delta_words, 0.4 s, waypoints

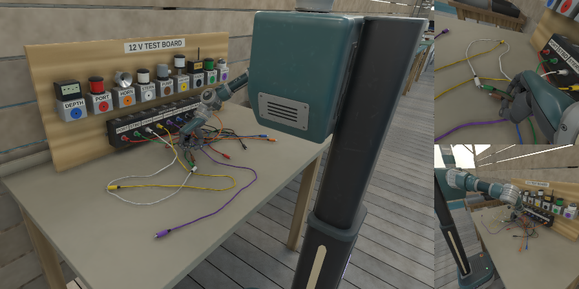R -73 527 950, 12 94 -33, -93 -1 -38, 6, tips 17 31 107, 18 62 108, 6 43 74, -10 40 66, -21 39 59. Base. Camera 557, 2 46 89, 100 -5 0

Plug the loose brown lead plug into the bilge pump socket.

R right 9 down 25 near 14 tipaway 7 tipleft 3 close 2t500500499i500498499m500501500r500500501l500500501 B500500500
